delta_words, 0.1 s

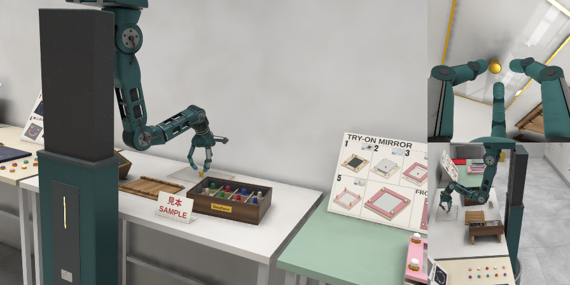R -21 490 1614, 0 100 -1, -52 -1 -85, 36, tips 0 -27 152, 23 13 153, -22 13 152. Base. Camera 538, 1 23 97, 100 -6 0

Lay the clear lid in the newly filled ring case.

R left 3 down 6 away 6 tipaway 0t500500500i500499500m500500500
